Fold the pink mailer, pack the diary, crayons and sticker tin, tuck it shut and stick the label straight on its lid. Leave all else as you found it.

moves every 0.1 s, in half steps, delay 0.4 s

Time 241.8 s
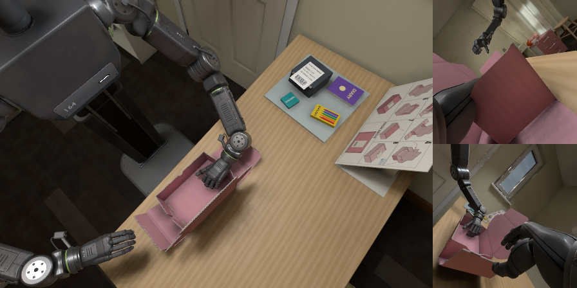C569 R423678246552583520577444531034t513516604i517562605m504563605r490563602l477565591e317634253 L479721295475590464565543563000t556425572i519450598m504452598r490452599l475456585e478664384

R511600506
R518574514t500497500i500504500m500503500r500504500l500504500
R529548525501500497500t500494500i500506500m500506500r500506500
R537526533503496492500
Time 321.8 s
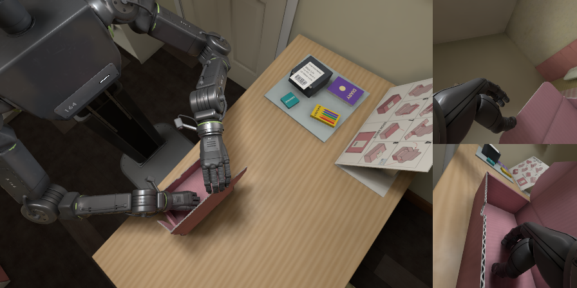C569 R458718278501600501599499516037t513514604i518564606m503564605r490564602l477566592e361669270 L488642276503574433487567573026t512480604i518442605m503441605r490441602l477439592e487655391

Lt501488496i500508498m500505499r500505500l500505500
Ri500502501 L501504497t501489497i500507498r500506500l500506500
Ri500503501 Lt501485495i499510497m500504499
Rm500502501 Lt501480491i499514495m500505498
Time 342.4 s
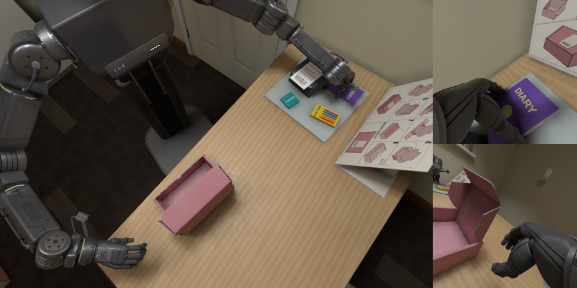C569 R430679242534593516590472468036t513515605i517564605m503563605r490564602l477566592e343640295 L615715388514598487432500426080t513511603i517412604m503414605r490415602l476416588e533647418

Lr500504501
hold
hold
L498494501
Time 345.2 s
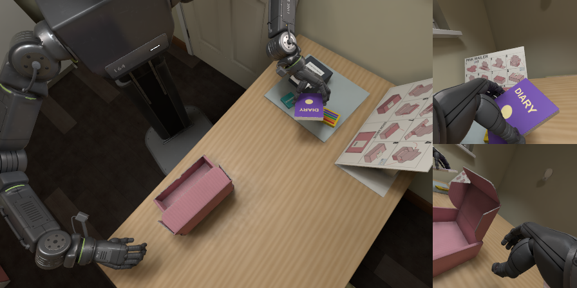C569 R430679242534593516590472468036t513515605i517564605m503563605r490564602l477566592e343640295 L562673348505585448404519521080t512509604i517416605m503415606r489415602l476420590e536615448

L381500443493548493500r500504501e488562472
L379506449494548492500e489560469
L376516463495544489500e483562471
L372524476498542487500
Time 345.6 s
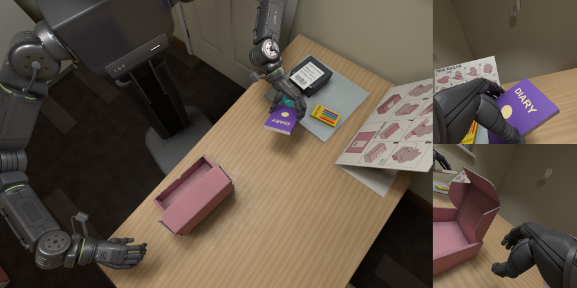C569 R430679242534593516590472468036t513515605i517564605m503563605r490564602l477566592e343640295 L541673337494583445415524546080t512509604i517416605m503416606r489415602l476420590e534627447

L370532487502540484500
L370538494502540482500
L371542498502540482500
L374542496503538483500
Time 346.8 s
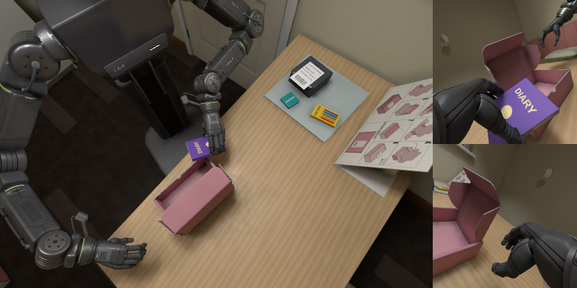C569 R430679242534593516590472468036t513515605i517564605m503563605r490564602l477566592e343640295 L480689321482588457463534586080t512509604i517416605m503416606r489416602l476420590e517663426

L472542408522478514500e436500391
L488564436524486518500
L502586464521492517500
L509596482517496515500
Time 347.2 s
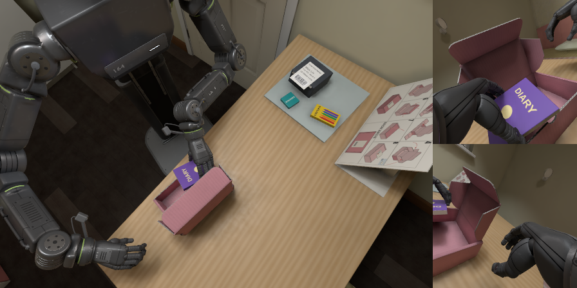C569 R430679242534593516590472468036t513515605i517564605m503563605r490564602l477566592e343640295 L469692297484592465446522582080t513509604i517416605m503416606r489416602l476420590e501674400

L508588494511498509500
L506570501t499484503i500510502m500504500r501502500
L503542505t500495501i500503501m500501500r500501500
L502520503t500501500i500499500m500499500r500499500
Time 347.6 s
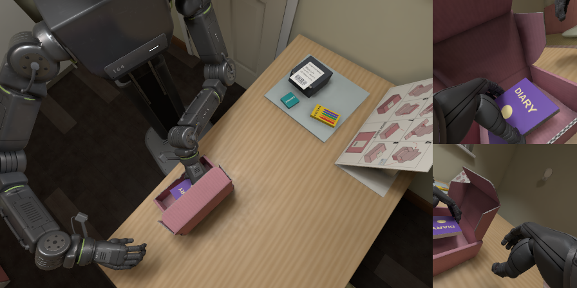C569 R430679242534593516590472468036t513515605i517564605m503563605r490564602l477566592e343640295 L466702286478594476439506579080t513509604i517416605m503416606r489416602l476420590e491674385

Lt500501500i500499500m500499500r500499500l500499499
Lt500501500i500498500m500498500r500498500l500498499
L502500503t500502499i500497499m500497500r500497500l499497499
Lt500504498i500494498m500494499r500494499l499495498
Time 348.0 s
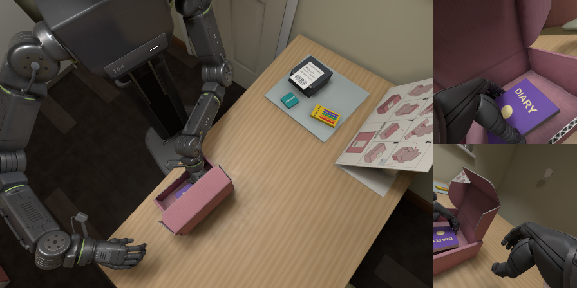C569 R430679242534593516590472468036t513515605i517564605m503563605r490564602l477566592e343640295 L467715285474595480438500579080t513510603i517416605m503415605r489415602l477420590e489674384

Lt500503499l498487493
Lt500501500l499491495
Ll500495497
L502498503
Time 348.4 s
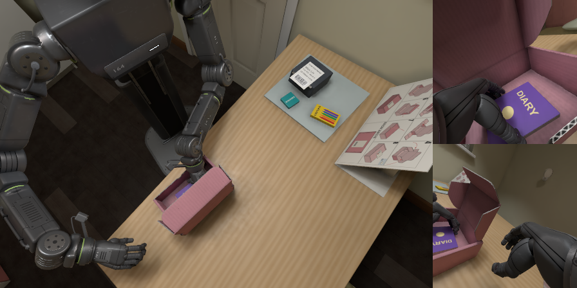C569 R430679242534593516590472468036t513515605i517564605m503563605r490564602l477566592e343640295 L467716285475595480438500579080t513511603i517413605m503413606r489413602l477419590e489674384

hold
L502498503t499499500
hold
hold
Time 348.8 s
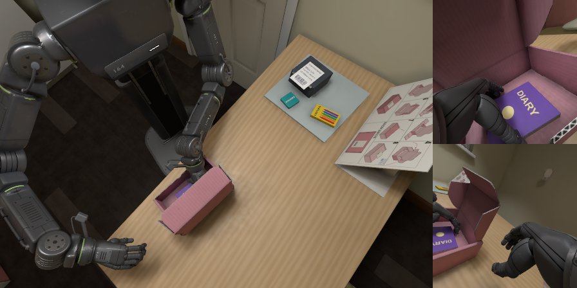C569 R430679242534592516590472468036t513515605i517564605m503563605r490564602l477566592e343640295 L467716285474595480438500579080t513514602i517409603m503409605r489409601l476410584e489674384

L499498503
hold
L499480503i501500500
L501446504497500499500e512494497
L498412508491500494500e516494499
L493390514484500487500e516498506
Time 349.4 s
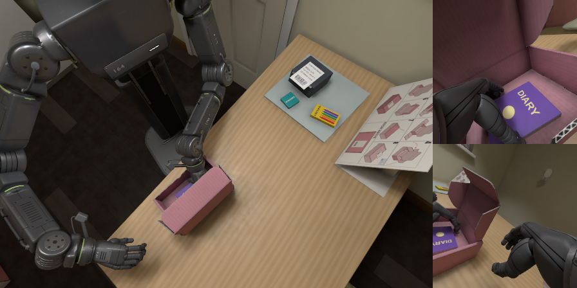C569 R430679242534592516590472468036t513515605i517564605m503563605r490564602l477566592e343640295 L467716285474595480438500579080t512512602i517409603m503409605r489409601l476410584e489674384

L495394532479504483500e520502523
L504412555476510482500e534504550
L519442581475518485500t500496502i500505502m500506501r500504501l500505503e554502584
L532466604478524489500e574492612
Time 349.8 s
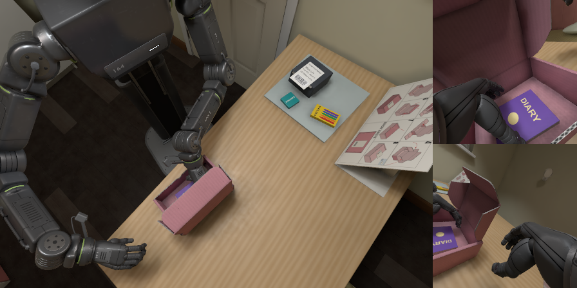C569 R430679242534592516590472468036t513515605i517564605m503563605r490564602l477566592e343640295 L467706285476594477438503578080t512512602i518409603m503409605r489409601l476410584e491674385

L542482619482528491500e587476632
L545488627484530491500t500497501i500503501m500503500r500504500e591456641
L548492624487532492500i500503501l500501501e591436641
L555494620489532491500e592412636
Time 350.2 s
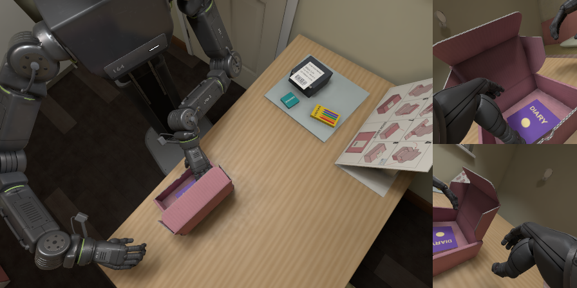C569 R430679242535592516590472468036t513515605i517564605m503563605r490564602l477566592e343640295 L468691295484592465445521581080t512511603i518410604m503411605r489410602l476412586e496674393

L569500605497532488500t500497501i500499500e596392614
L587506586507532486500t500492502i499501500m500501500e598376581
L604512565518530483500t500499500i500499500
L617514548524530482500t500497501
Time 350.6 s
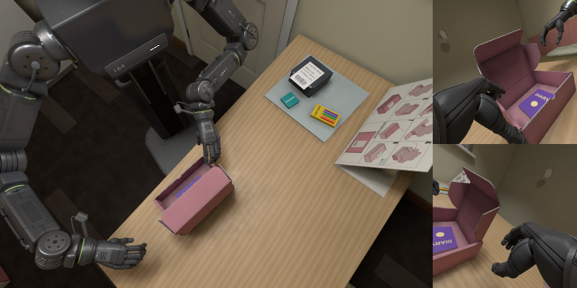C569 R430679242534592516590472468036t513515605i517564605m503563605r490564602l477566592e343640295 L477689316482590459462532587079t513507604i518415606m503415605r489415602l476415588e512668417

L623514542525528480500t500491501i500502500m500503500
L623514539527526479500t500482502i500507502m500505501
L622514538527526479500t500485501m500505500
L624514537527526479500t500510498i500495498m500497500
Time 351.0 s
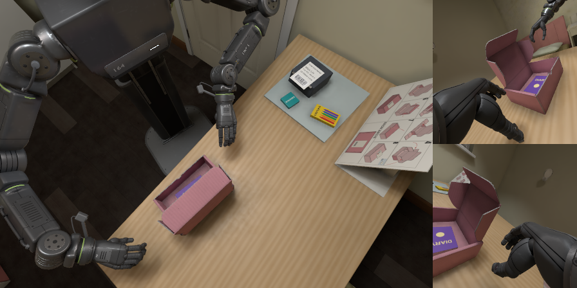C569 R430679242534592516590472468036t513515605i517564605m503563605r490564602l477566592e343640295 L492690331484593467482530594074t513503605i518417606m503416605r489415602l477417588e529648433

L623514535525526480500i500493498
L621514536521526481500
L618516538515526483500
L619516540508526483500
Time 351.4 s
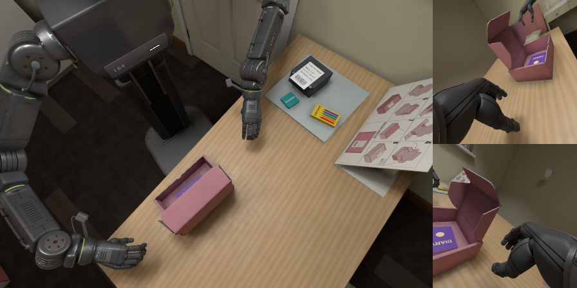C569 R430679242534593516590472468036t513515605i517564605m503563605r490564602l477566592e343640295 L515694338492599485502515599053t513488607i518423608m503421606r489415602l477417588e539629435

L619516540500528483500
L619516540496528483500
L619516540494528485500
L619516540493528483500
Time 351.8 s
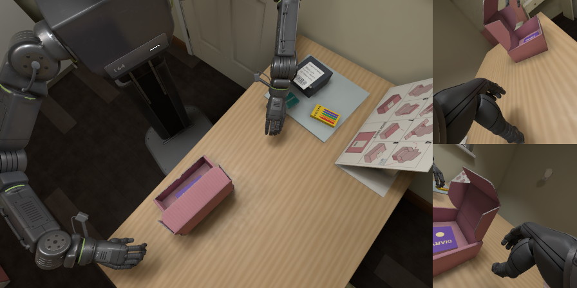C569 R430679242534593516590472468036t513515605i517564605m503563605r490564602l477566592e343640295 L537697345502600497518502598076t513505605i518416606m503416605r489415602l477417588e541620435

L619516540493528483500
L620518542493528483500
L613518539494526485500
L601516535494522485500
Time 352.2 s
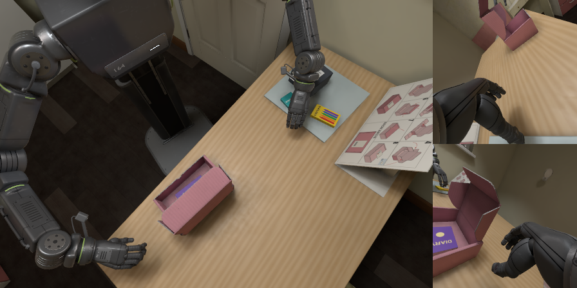C569 R430679242534593516590472468036t513515605i517564605m503563605r490564602l477566592e343640295 L559700352511599495535501594077t513505605i518416606m503416605r489415602l477417588e541619435

L574512527497516488500
L540506516
hold
L501498502501502497500
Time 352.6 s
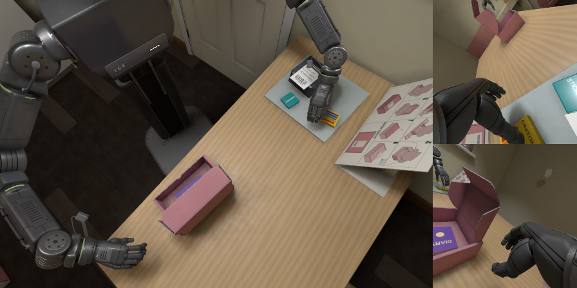C569 R430679242534593516590472468036t513515605i517564605m503563605r490564602l477566592e343640295 L581703359518598488550501586077t513505605i518416606m503416605r489415602l477417588e541625431

hold
hold
hold
hold
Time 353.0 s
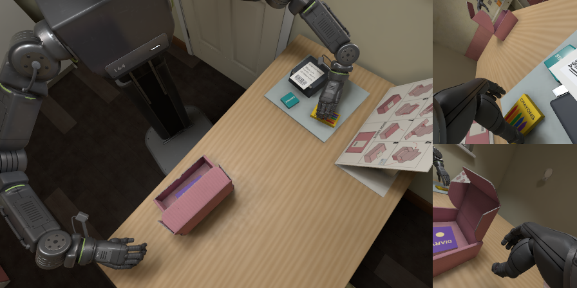C569 R430679242534593516590472468036t513515605i517564605m503563605r490564602l477566592e343640295 L588704362521597486555500584077t513505605i518416606m503416605r489415602l477417588e541629426

hold
L496498501
hold
L496500501
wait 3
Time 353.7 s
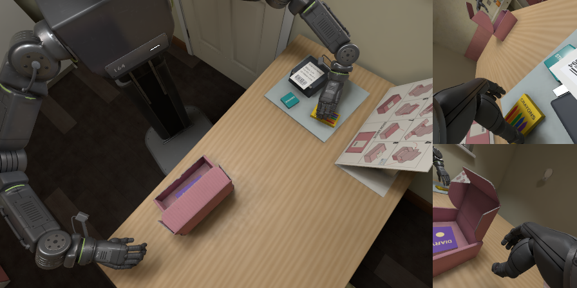C569 R430679242534593516590472468036t513515605i517564605m503563605r490564602l477566592e343640295 L588704361522597486555500583077t513505605i518416606m503416605r489415602l477417588e541629426

L497526502500498500500e500510486
L498552504500496500500
L498560504
L498552504
L497532502
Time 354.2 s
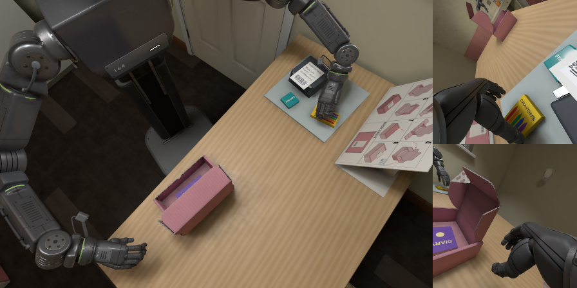C569 R430679242534593516590472468036t513515605i517564605m503563605r490564602l477566592e343640295 L588705361522597486555500583077t513505605i518416606m503416605r489415602l477417588e541629426

hold
hold
Lt500497500i500502500m500502500r500503500l500503501
Lt500495500i500504500m500505500r500505500l500505502
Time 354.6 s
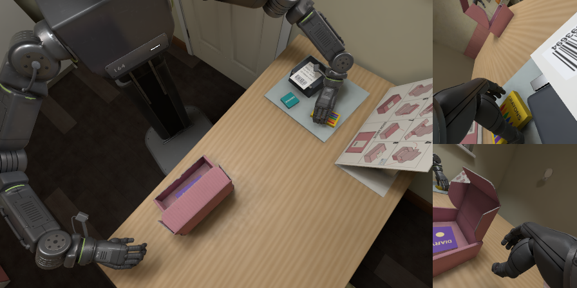C569 R430679242534593516590472468036t513515605i517564605m503563605r490564602l477566592e343640295 L588715362522597486554500584077t513505605i518416606m503416605r489415602l477417588e540634422

Li500504500r500505500l500505502
Lt500496500i500504500m500505500r500505500l500506502
Lt500496500i500504500m500505500r500505500l500505501
Lt500496500i500504500m500505500r500505500l499504500
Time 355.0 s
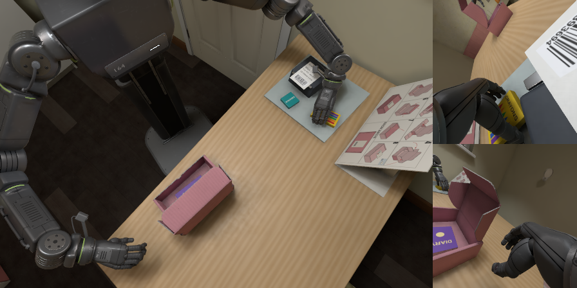C569 R430679242534593516590472468036t513515605i517564605m503563605r490564602l477566592e343640295 L588716362522597486554500584074t513504605i518417606m503417605r489417602l477419589e540635421

Lt500496500i500504500m500505500r500505500l499501499
Lt500496500i500504500m500505500r500505500l499499499
Lt500496500i500504500m500505500r500505500l499497498
Lt500499500i500504500m500505500r500505500l499497498
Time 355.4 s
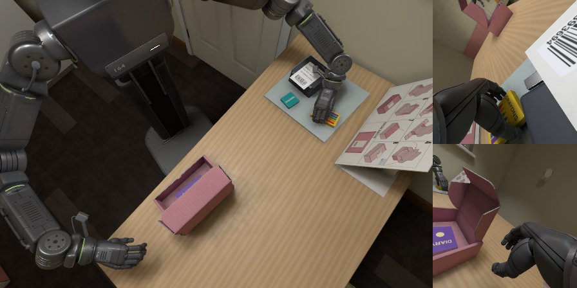C569 R430679242534593516590472468036t513515605i517564605m503563605r490564602l477566592e343640295 L588716362522597486554500584064t513499605i518422606m503422605r489422602l478428593e540635421

Lt500501500i500504500m501500500r500505500l499496498
Li500504500m500499500r500500501l499493498
Lt500498500i500499500m500501500r500500501l499492498
Lt500489500i500502500m500503499r500501500l499494498
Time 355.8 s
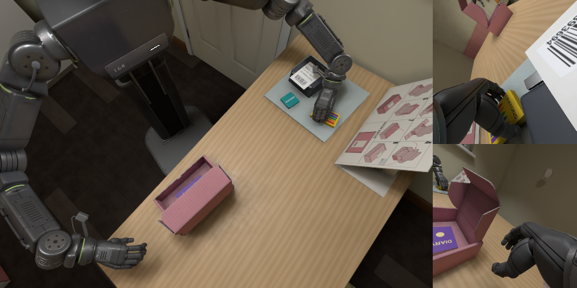C569 R430679242534593516590472468036t513515605i517564605m503563605r490564602l477566592e343640295 L588716362522597486554500584056t513496605i518427606m503428606r489429602l478432594e540635421

Lt501481499i500506499m500506499
Lt501476498i500511499m500507499r500503499
Lt500478498r500504499l500501500
Lt500478497i500512499m500509499l500502501
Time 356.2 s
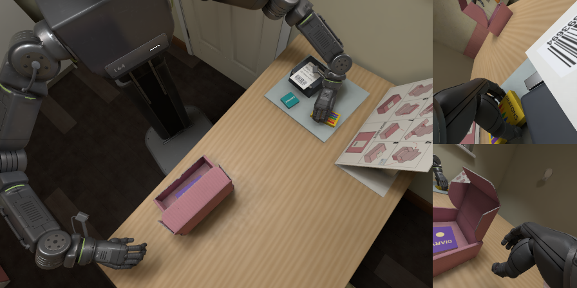C569 R430679242534593516590472468036t513515605i517564605m503563605r490564602l477566592e343640295 L588716362522597486554500584056t513497604i518429606m503428606r489430603l477427592e540635421

hold
Li500513499r501503500
Ll500499500
hold
L498494501
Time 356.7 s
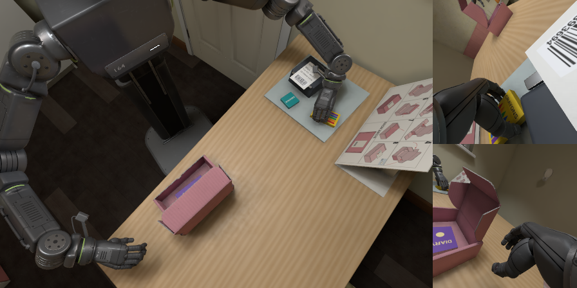C569 R430679242534593516590472468036t513515605i517564605m503563605r490564602l477566592e343640295 L588716362522597486554500584052t513494605i518429605m503429605r489432602l477426592e540635421

L499468503
L498438501
L489422495498498501500
L473422485497498502500
L445432465493494504500
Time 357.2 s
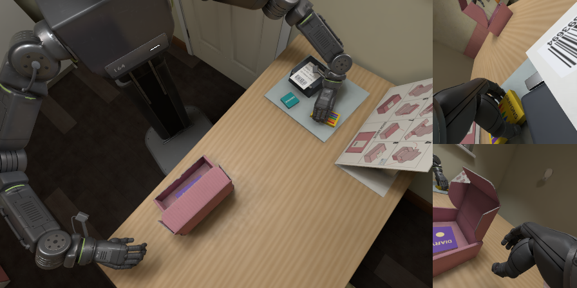C569 R430679242534593516590472468036t513515605i517564605m503563605r490564602l477566592e343640295 L588715362522597486554500584052t513494604i518430605m503429605r490432602l477426592e540635421

L420444446491492504500
L402452434487490506500e500466529
L394456429486490507500e501472519
L394458429486490507500
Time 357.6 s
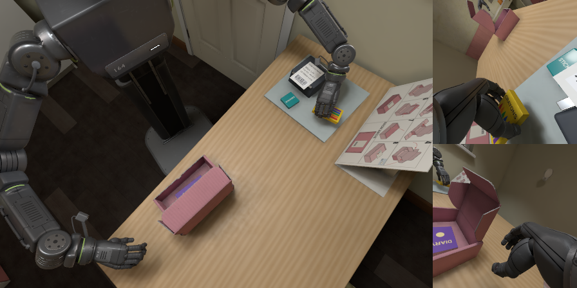C569 R430679242534593516590472468036t513515605i517564605m503563605r490564602l477566592e343640295 L585702360522597485553501585052t513494604i518429605m503429606r490433602l477426592e541627428

L392460430486490507500
L390462430486490507500
L387466434487490506500
L382476447487492506500
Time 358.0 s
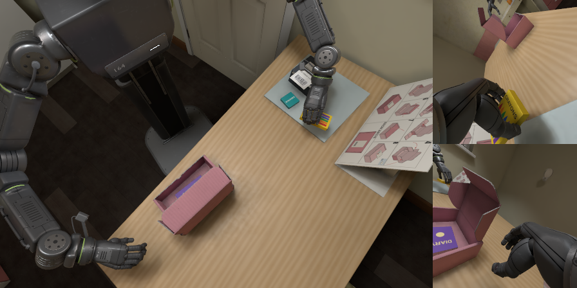C569 R430679242534593516590472468036t513515605i517564605m503563605r490564602l477566592e343640295 L569694348520596480547508588052t513494604i518429605m503429606r490433602l477426592e541621434

L375484462487492506500
L366494477487492506500
L363502487487492506500
L363504491487492506500
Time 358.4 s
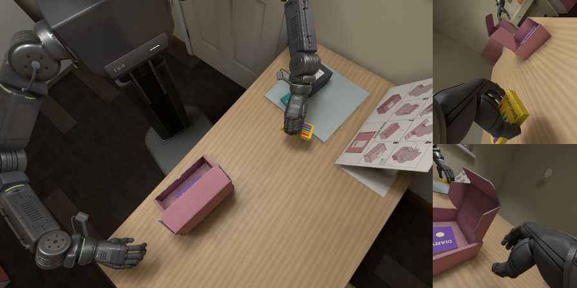C569 R430679242534593516590472468036t513515605i517564605m503563605r490564602l477566592e343640295 L549688336518595474541516590052t513494604i518429605m503429606r490433602l477426592e542619434

L366506492486492505500
L369506492488490503500
L369506492488490503500
L369506492489490505500
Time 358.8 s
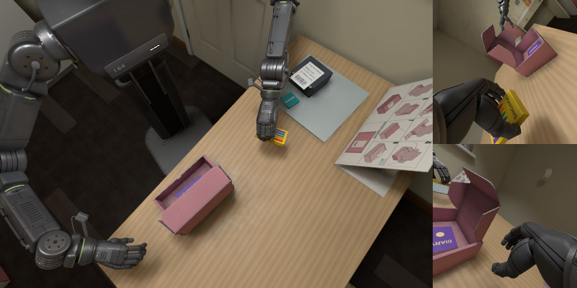C569 R430679242534593516590472468036t513515605i517564605m503563605r490564602l477566592e343640295 L529687331517594470537523590052t513494604i518429605m503429606r490433602l477426592e541623433

L370506489489492505500e438602477
L376506473
L384506453497502499500
L401508425503510498500
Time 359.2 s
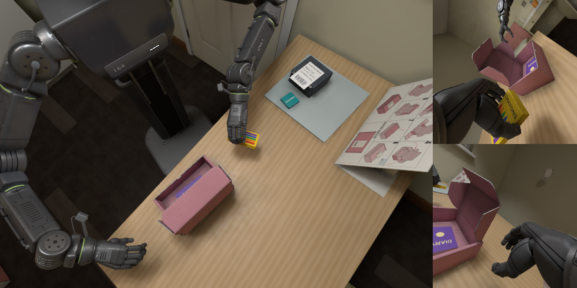C569 R430679242534593516590472468036t513515605i517564605m503563605r490564602l477566592e343640295 L502689329516592463531531590052t513494604i518429605m503429606r490433602l477426592e535639433

L419508402509516496500
L432506389514520495500
L438504383515520494500
L439506382517522493500
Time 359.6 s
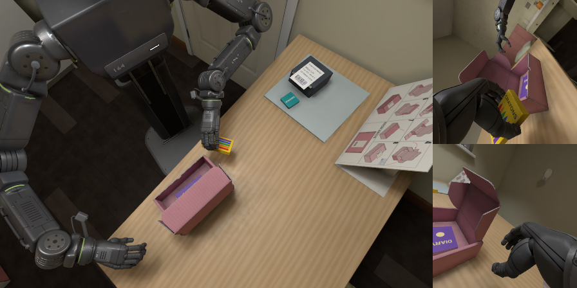C569 R430679242534593516590472468036t513515605i517564605m503563605r490564602l477566592e343640295 L480690323515591460528534590052t513494604i518429605m503429606r490433602l477426592e523657426

L443510387519520492500
L455524405520518491500
L471540428524512489500
L490564453525508488500e469480426
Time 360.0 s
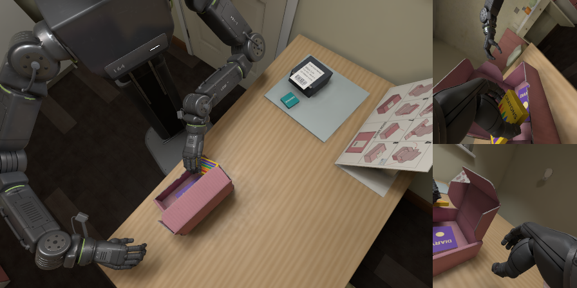C569 R430679242534593516590472468036t513515605i517564605m503563605r490564602l477566592e343640295 L467692303514593466539526588052t513494604i518429605m503429606r490433602l477426592e516665401

L502580474523504487500e471488447
L508580490515500490500
L506566498t500483499i499509500m501507499r499501500
L502540503t500494500i500503500m500502500r500501500
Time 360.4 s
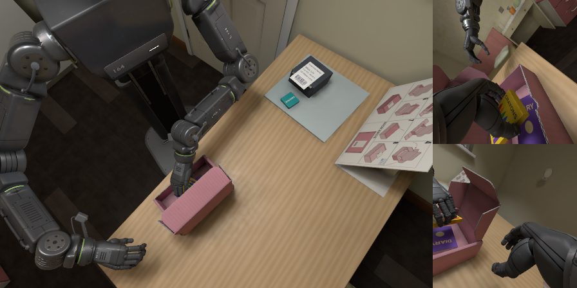C569 R430679242534593516590472468036t513515605i517564605m503563605r490564602l477566592e343640295 L459698287517596478549511587052t513494604i518429605m503429606r490433602l477426592e509663378

L502520503500500500500t500501500i500499500m500499500r500499500
Lt500501500m500499500l500499500
Lt500501500i500498500m500498500r500497500l500498499
L501498502500500500500t500502500i500498500m500498500r500497500l500497499
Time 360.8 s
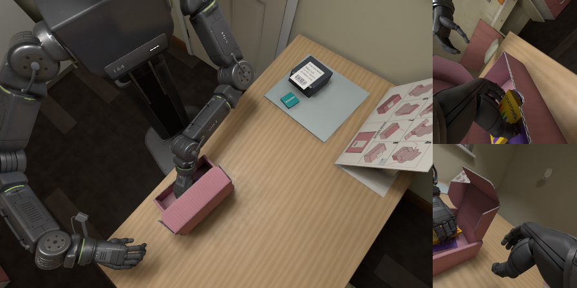C569 R430679242534593516590472468036t513515605i517564605m503563605r490564602l477566592e343640295 L460711284523597487549500587052t513494604i518429605m503429606r490433602l477426592e504662372

Lt500504500i500495500m500495500r500492500l500495498
Lt500503500i500496500r500491500l500496499
Lt500501500r500493500
hold
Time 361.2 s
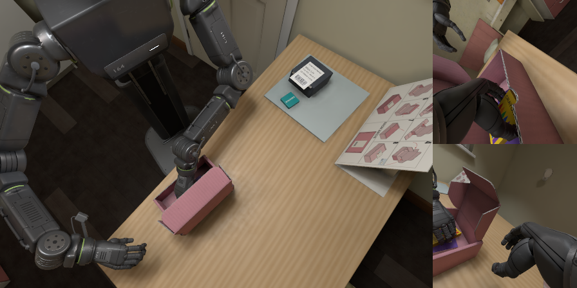C569 R430679242534593516590472468036t513515605i517564605m503563605r490564602l477566592e343640295 L460713284522597487550500587056t513497604i518427605m503427606r490432602l477425592e504663372

L502498503
Lm500500499
Lt500499500
hold
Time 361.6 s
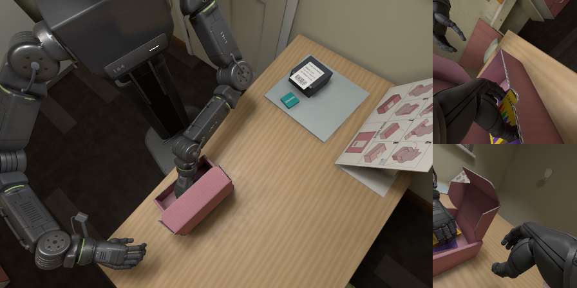C569 R430679242534592516590472468036t513515605i517564605m503563605r490564602l477566592e343640295 L460713284523597487550500587064t513500604i518423605m503423606r490423602l477422591e504663372

hold
L501462504497500502500
L500428507493500504500
L500406517484500508500
L500410529477498513500
L515428555473492514500
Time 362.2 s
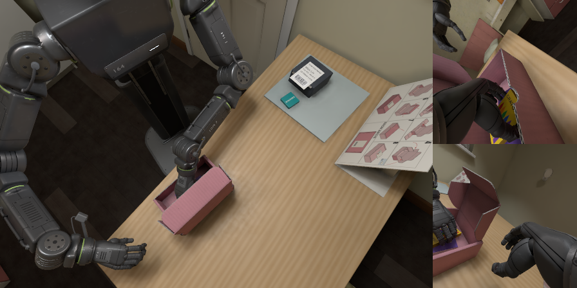C569 R430679242534592516590472468036t513515605i517564605m503563605r490564602l477566592e343640295 L460713284523597487550500587063t513499604i518423605m503423605r490423602l477422590e504663372

L533450581475488512500t500503500i500498500m500498500r500497500l500498499
L546470604478484510500t500507500i500494500m500494500r500493500l499495498
L555482617481482508500
L559490622483480507500e537494647
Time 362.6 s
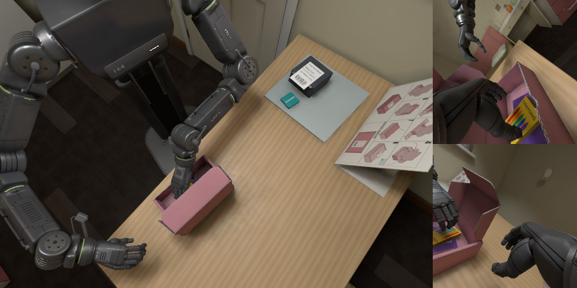C569 R430679242535592516590472468036t513515605i517564605m503563605r490564602l477566592e343640295 L460697287517596477549512587063t513498604i518423605m503423605r490423602l477422590e509662376

L561492623485478506500
L565496620487478506500
L571498616492476506500
L582506604498474504500
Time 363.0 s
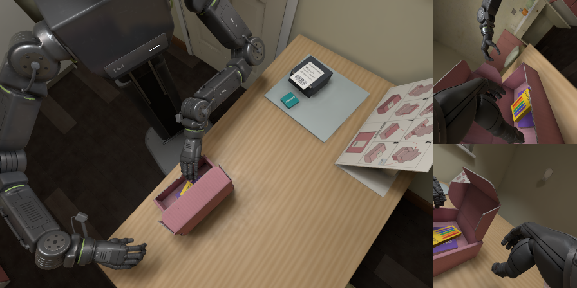C569 R430679242534592516590472468036t513515605i517564605m503563605r490564602l477566592e343640295 L469691305514593466539527588075t513505604i518417605m503417605r490416602l476417588e516665397

L595512590504470502500
L604516579511466502500
L610518573514464503500e532426561
L610520570516464502500
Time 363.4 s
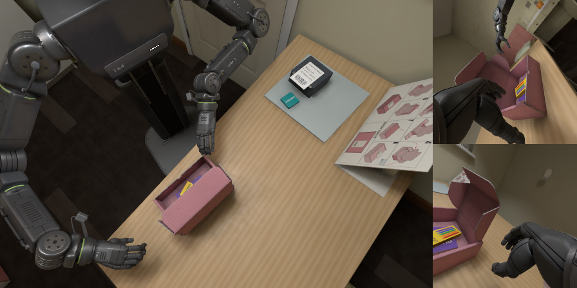C569 R430679242535592516590472468036t513515605i517564605m503563605r490564602l477566592e343640295 L481690325515591461525534591076t513506604i518417605m503417605r490416602l476417588e521660423

L612520569517464500500
L612520569517464500500
L615520570517464500500
L615522570517464500500
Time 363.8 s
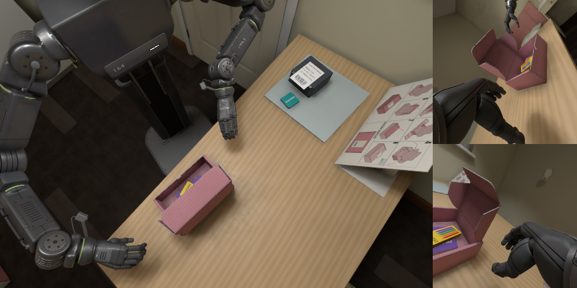C569 R430679242534592516590472468036t513515605i517564605m503563605r490564602l477566592e343640295 L499693339520593470505529595076t513506604i518417605m503417605r490416602l476417588e525648439

L614520568516464502500
L612520569517464503500
L615520570518464502500
L614520568517464500500
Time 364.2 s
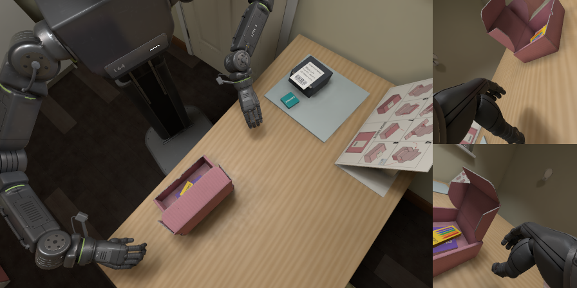C569 R430679242534592516590472468036t513515605i517564605m503563605r490564602l477566592e343640295 L519697352524596485484520597076t513506604i518417605m503417605r490416602l476417588e531634446

L612518569517466500500
L603516563516468502500
L588514554513472501500
L558508536507482500500
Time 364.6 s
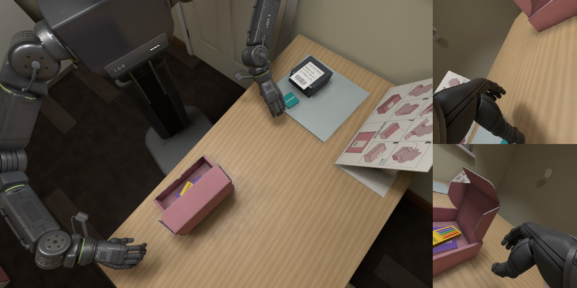C569 R430679242534593516590472468036t513515605i517564605m503563605r490564602l477566592e343640295 L540701364524597500463509593076t513506604i518417605m503417605r490416602l476417588e534621449

L527504518504490499500
hold
hold
hold
